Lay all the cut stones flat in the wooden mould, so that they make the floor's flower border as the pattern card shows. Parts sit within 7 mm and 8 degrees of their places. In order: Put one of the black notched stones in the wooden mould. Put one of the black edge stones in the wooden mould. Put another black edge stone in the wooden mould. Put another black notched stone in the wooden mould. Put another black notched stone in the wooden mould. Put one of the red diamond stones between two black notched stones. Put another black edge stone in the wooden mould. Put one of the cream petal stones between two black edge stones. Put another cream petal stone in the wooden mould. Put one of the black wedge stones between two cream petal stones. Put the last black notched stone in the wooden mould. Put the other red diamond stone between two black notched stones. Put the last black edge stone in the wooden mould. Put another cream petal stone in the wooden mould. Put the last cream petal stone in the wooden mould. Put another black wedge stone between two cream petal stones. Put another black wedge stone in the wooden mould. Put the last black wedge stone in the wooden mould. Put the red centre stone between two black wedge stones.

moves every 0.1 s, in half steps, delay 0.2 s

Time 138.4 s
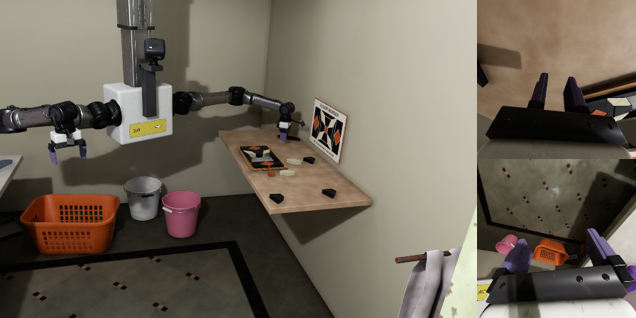C523 R352651584500600500424500435094e283628621 L584691794500600500467500406030e509639824

L539502601
L538504599
L535510592502498499500
L531516578
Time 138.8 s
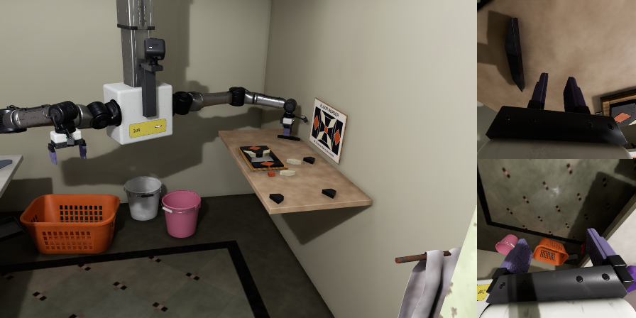C523 R352651584500600500424500435094e283628621 L592692815500600499468499405030e511640822

L522520556502498499500
L514520533
L507514517
L505508507
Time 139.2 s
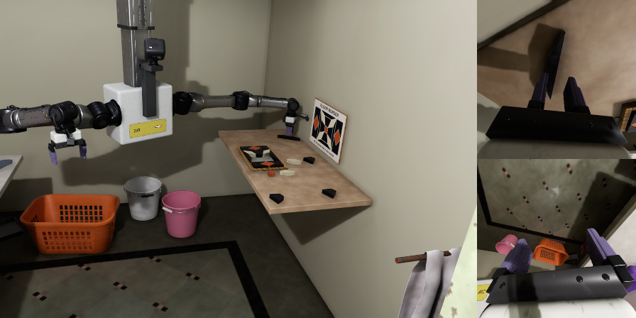C523 R352651584500600500424500435094e283628621 L596695827500600500469500405030e516644813

hold
hold
hold
hold
